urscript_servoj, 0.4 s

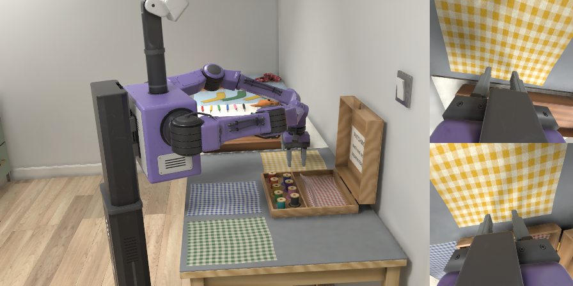R joints 89 -4 75 49 -53 -93 11, 580 47 37, 0 0 -100, 94 -35 0, 44. L joints 100 22 52 55 -37 -81 -63, 646 225 36, 0 0 -100, -94 35 0, 44. Torso joints 669. Base. Camera -271 -1486 762, 30 89 -34, 94 -34 -5
servoj([1.5510, -0.0766, 1.3051, 0.8531, -0.9257, -1.6206, 0.1858]) # right
rq_move(135) # right
servoj([1.7427, 0.3757, 0.9004, 0.9516, -0.6538, -1.4179, -1.0980]) # left
rq_move(136) # left
set_torso([0.669])
set_base([0.000, 0.000, 0.0000])

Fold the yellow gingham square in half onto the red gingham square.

servoj([1.5203, -0.0882, 1.2825, 0.8324, -0.9509, -1.5767, 0.1627]) # right
servoj([1.7034, 0.3609, 0.8938, 0.9240, -0.6650, -1.3820, -1.1230]) # left
